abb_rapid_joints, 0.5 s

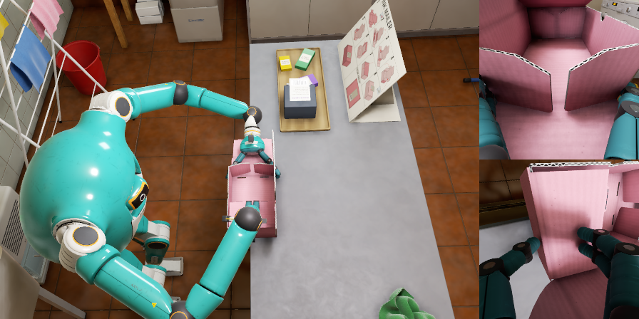R joints 84 55 -49 101 93 -80 -26, 508 -70 97, 1 42 -91, 4 91 42, 49, tips 0 -34 146, 12 31 147, -12 33 147. L joints 47 52 -28 81 132 -68 -2, 502 139 21, -2 -97 -25, -100 3 -6, 126, tips 0 86 140, 12 -94 136, -12 -89 139. Torso joints 424. Base. Camera 570 -673 1386, -7 54 -84, 100 2 -7
T_ROB_R: MoveAbsJ [84.5,54.5,-49.4,100.7,92.6,-80.4,-26.4], vmax, fine, tool0;
T_ROB_R: g_MoveTo 48.8;
T_ROB_R: Set_thumb [0.0,-33.8,145.6];
T_ROB_R: Set_index [11.5,30.9,146.6];
T_ROB_R: Set_middle [-11.5,33.2,146.5];
T_ROB_L: MoveAbsJ [46.8,52.3,-27.9,81.2,132.3,-68.0,-1.7], vmax, fine, tool0;
T_ROB_L: g_MoveTo 126.1;
T_ROB_L: Set_thumb [0.0,85.8,140.0];
T_ROB_L: Set_index [11.5,-93.8,136.1];
T_ROB_L: Set_middle [-11.5,-89.1,139.4];
Set_torso [424.1];
Set_base [0.0,0.0,0.0];

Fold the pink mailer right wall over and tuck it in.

T_ROB_R: MoveAbsJ [85.0,53.7,-49.6,98.6,92.5,-80.7,-27.6], vmax, fine, tool0;
T_ROB_R: g_MoveTo 50.8;
T_ROB_R: Set_thumb [0.0,-34.5,145.5];
T_ROB_R: Set_index [11.5,34.3,146.7];
T_ROB_R: Set_middle [-11.5,33.6,146.6];
T_ROB_L: MoveAbsJ [48.2,51.5,-28.2,79.0,132.0,-68.7,-2.0], vmax, fine, tool0;
T_ROB_L: Set_thumb [0.0,77.2,144.7];
T_ROB_L: Set_index [12.5,-87.9,140.7];
T_ROB_L: Set_middle [-11.5,-86.9,140.0];
Set_base [0.2,0.0,0.0];
